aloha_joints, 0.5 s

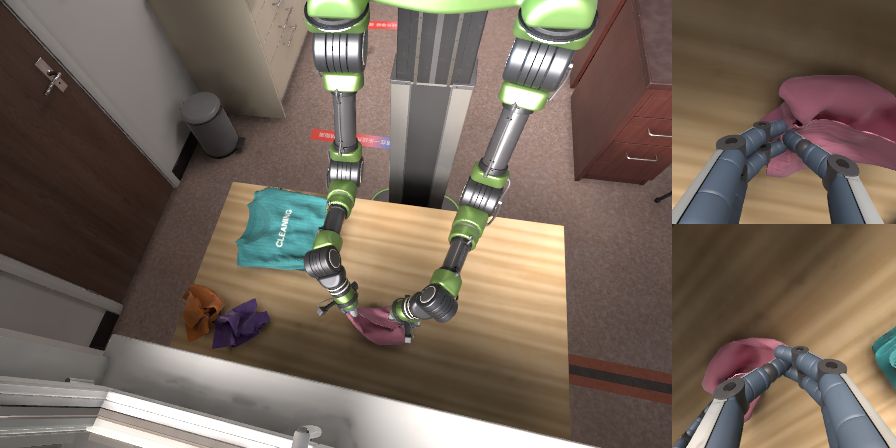R joints -3 12 98 30 -80 132, 588 -143 892, 6 0 -100, -60 -80 -3, 0, tips 0 -1 143, 12 -1 145, -12 4 147. L joints -14 19 80 37 -84 110, 579 29 837, 2 0 -100, 10 -99 0, 0, tips 0 7 145, 12 -5 147, -12 -3 147. Torso joints 647. Base. Camera 840 14 2022, -41 -20 -89, -22 97 -11
[-0.246, 0.328, 1.397, 0.647, -1.460, 1.926, 0.00, 0.000, 0.007, 0.145, 0.012, -0.005, 0.147, -0.012, -0.003, 0.147, -0.049, 0.212, 1.713, 0.518, -1.398, 2.303, 0.00, 0.000, -0.001, 0.143, 0.012, -0.001, 0.145, -0.012, 0.004, 0.147, 0.647, 0.000, 0.000, 0.000]

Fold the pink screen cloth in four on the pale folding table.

[-0.235, 0.301, 1.641, 0.615, -1.545, 2.039, 0.00, 0.000, -0.023, 0.125, 0.012, 0.021, 0.132, -0.012, 0.021, 0.132, -0.059, 0.219, 1.800, 0.551, -1.473, 2.251, 0.00, 0.000, 0.025, 0.126, 0.012, -0.021, 0.132, -0.012, -0.020, 0.132, 0.648, 0.000, 0.000, 0.000]
